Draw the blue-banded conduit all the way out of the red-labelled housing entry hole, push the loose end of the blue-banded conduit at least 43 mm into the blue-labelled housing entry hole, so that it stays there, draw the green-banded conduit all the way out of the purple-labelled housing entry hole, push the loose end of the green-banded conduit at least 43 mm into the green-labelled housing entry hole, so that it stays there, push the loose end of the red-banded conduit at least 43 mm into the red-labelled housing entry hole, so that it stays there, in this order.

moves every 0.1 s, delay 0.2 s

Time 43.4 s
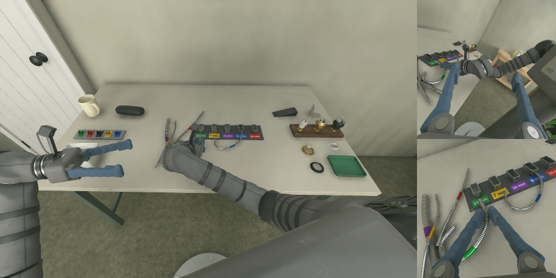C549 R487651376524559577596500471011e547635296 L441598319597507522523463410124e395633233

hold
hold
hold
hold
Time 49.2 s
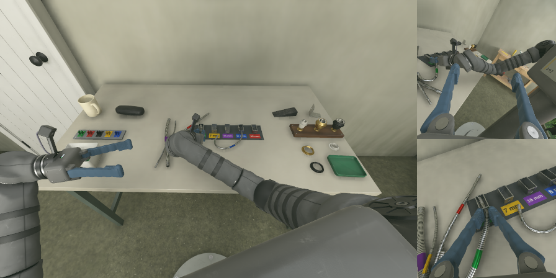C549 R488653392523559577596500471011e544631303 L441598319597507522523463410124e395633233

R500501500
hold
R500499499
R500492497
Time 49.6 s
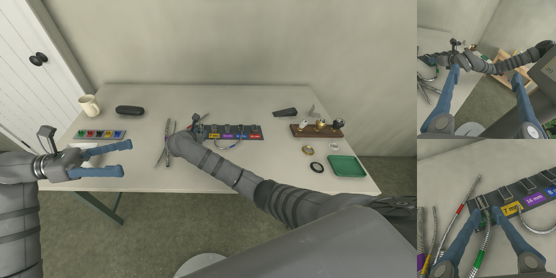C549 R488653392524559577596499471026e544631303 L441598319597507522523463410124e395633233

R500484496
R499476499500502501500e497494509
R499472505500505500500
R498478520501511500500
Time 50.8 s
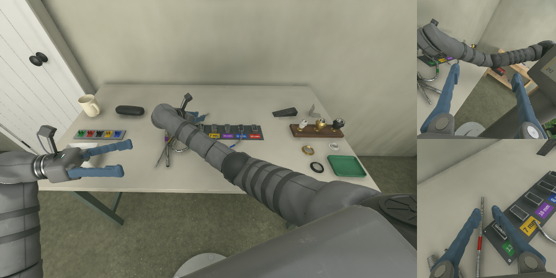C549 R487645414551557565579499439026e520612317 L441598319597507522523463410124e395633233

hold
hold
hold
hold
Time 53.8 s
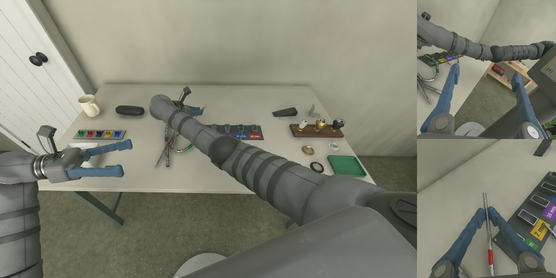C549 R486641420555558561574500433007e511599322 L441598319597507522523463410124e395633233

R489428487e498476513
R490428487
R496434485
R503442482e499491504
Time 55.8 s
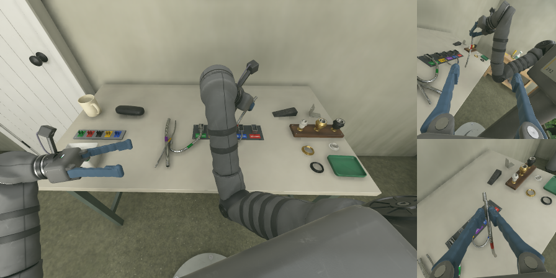C549 R536599374549565558576501435007e518628295 L441598319597507522523463410124e395633233

R536532481495491502500e526521473
R523543492495485502500e539524469
R512553502495479502500e566528467
R504559508495477503500e594525466
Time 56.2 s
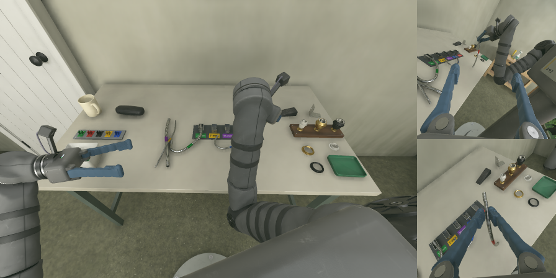C549 R553604364545568557578501437007e524634289 L441598319597507522523463410124e395633233

R501559510498477502500e605519460
R499557509501477501500e590513449
R497552509506477500500
R495549510510477500500
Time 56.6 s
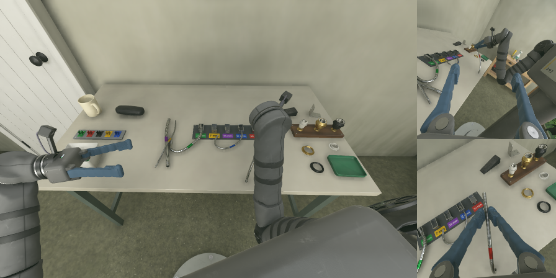C549 R556622365531572562590499456007e548642278 L441598319597507522523463410124e395633233

R494547511513477500500
R495546511514477499500
R496541511513481500500
R497535511510485500500
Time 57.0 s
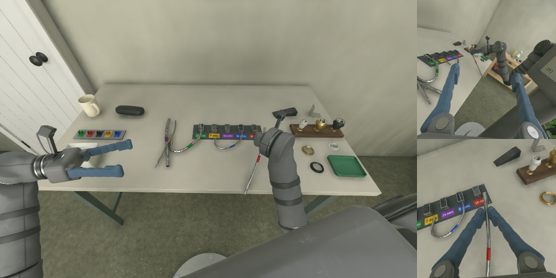C549 R555638369516567572598500479007e565645258 L441598319597507522523463410124e395633233

R498527512507491500500
R499521513504495500500
R500513510
hold
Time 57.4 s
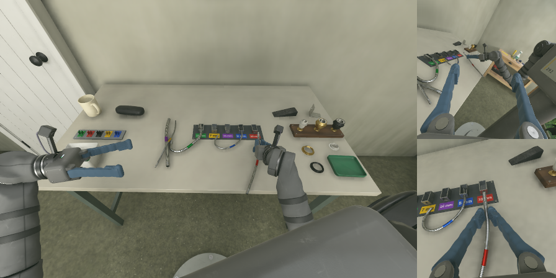C549 R554650372503558581600500496007e570643244 L441598319597507522523463410124e395633233

hold
hold
hold
hold
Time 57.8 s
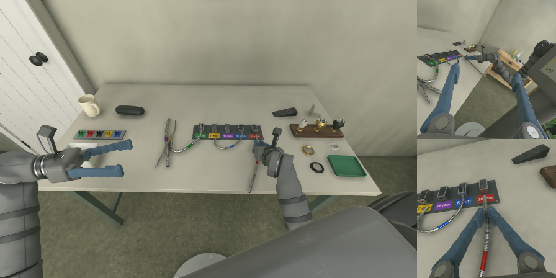C549 R554653374501557582600500498007e571643244 L441598319597507522523463410124e395633233

hold
hold
hold
hold
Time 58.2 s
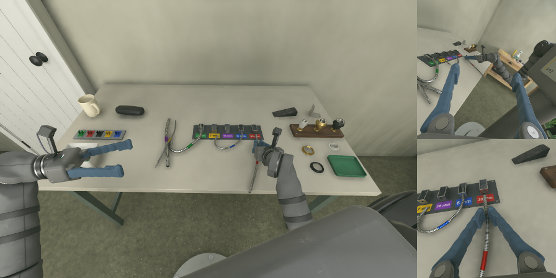C549 R554653375501557582600500498007e571643244 L441598319597507522523463410124e395633233

hold
hold
hold
hold
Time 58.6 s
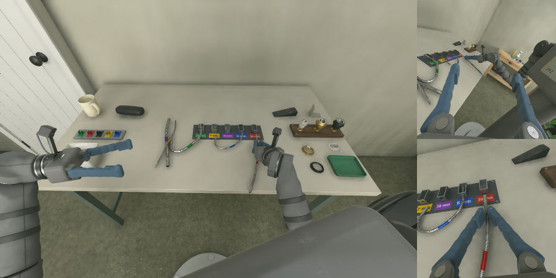C549 R554653375501557582600500498007e571643244 L441598319597507522523463410124e395633233

hold
hold
hold
hold
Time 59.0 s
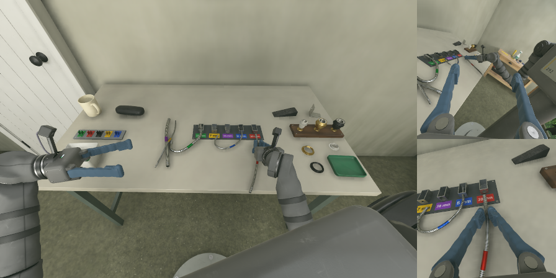C549 R554653375501557582600500498007e571643244 L441598319597507522523463410124e395633233

hold
hold
hold
hold
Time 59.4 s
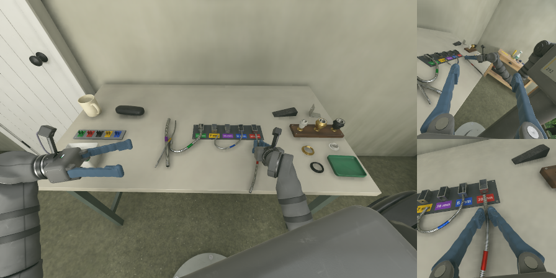C549 R554653375501557582600500498007e571643244 L441598319597507522523463410124e395633233

hold
hold
hold
hold
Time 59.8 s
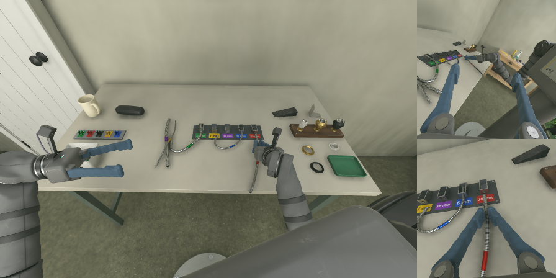C549 R554653375501557582600500498007e571643244 L441598319597507522523463410124e395633233

hold
hold
hold
hold
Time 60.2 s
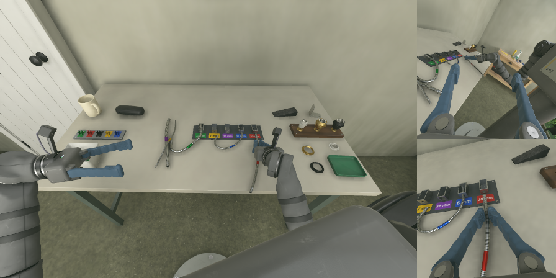C549 R554653375501557582600500498007e571643244 L441598319597507522523463410124e395633233

hold
hold
hold
hold
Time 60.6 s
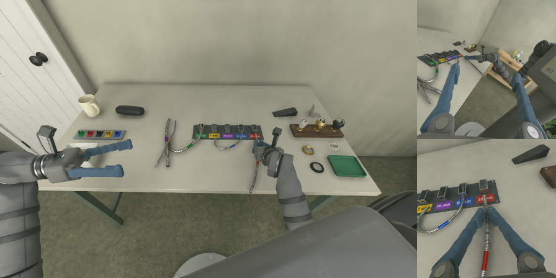C549 R554653375501557582600500498007e571643244 L441598319597507522523463410124e395633233

hold
hold
hold
hold
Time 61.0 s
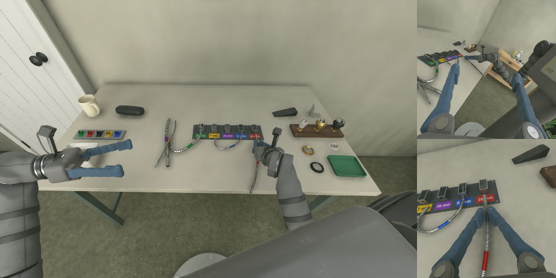C549 R554653375501557582600500498007e571643244 L441598319597507522523463410124e395633233

hold
hold
hold
hold
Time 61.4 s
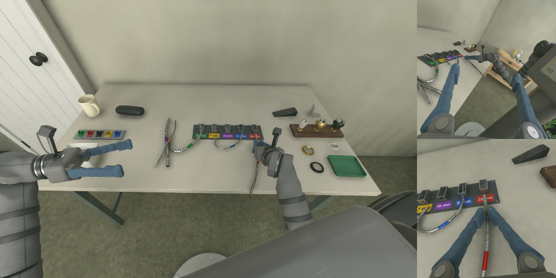C549 R554653375501557582600500498007e571643244 L441598319597507522523463410124e395633233

hold
hold
hold
hold
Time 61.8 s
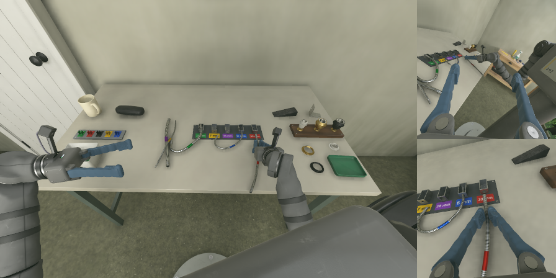C549 R554653375501557582600500498007e571643244 L441598319597507522523463410124e395633233

hold
R500501501496500500500
R500502501492500500500
R499503501490500500500
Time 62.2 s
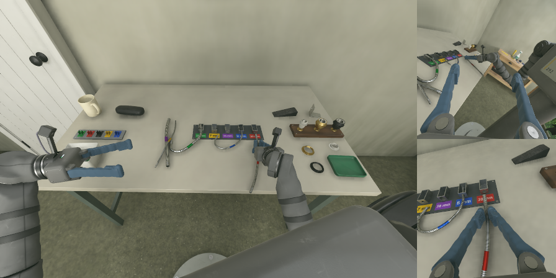C549 R554653375501557582600500498007e571643244 L441598319597507522523463410124e395633233

R499503500490500500500
R500502500492500500500
hold
hold
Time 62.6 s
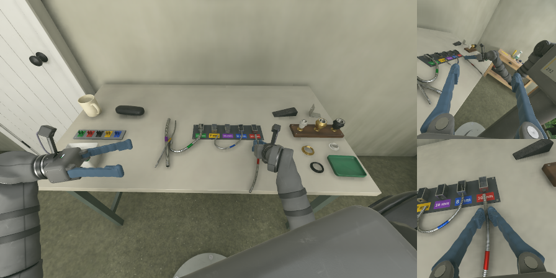C549 R554654375501564577600500498007e573643249 L441598319597507522523463410124e395633233

R500500500
hold
hold
R500500501
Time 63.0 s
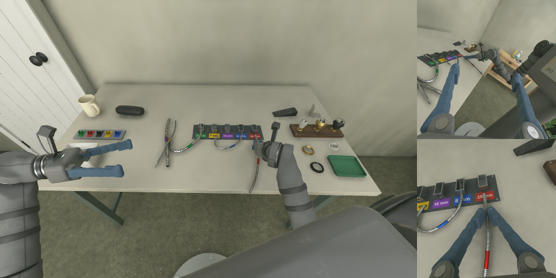C549 R554654375501567574600500498007e574643252 L441598319597507522523463410124e395633233

R500500503
R500500505
R500500507
R500500507
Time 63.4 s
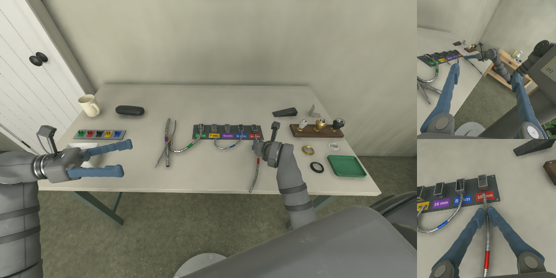C549 R554654375501567574600500498007e574643253 L441598319597507522523463410124e395633233

R501500507
R501500507
R501501507
R500501506
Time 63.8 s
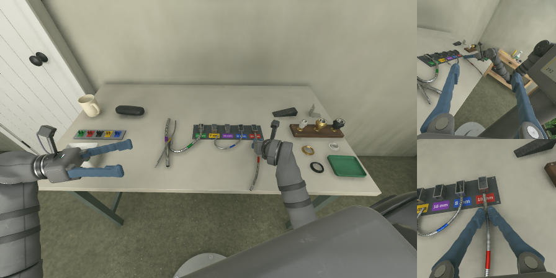C549 R554654377501567574600500498007e574643255 L441598319597507522523463410124e395633233

R500501506
R500500506
R500500506
R500501506
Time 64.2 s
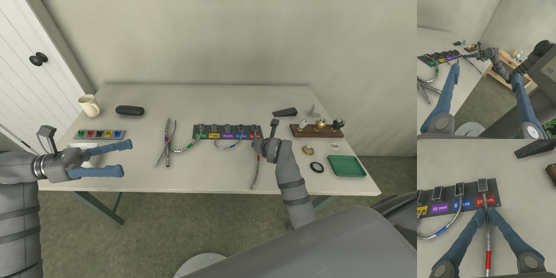C549 R555654379501567574600500498007e574643257 L441598319597507522523463410124e395633233

R500501505
R500501505
hold
hold
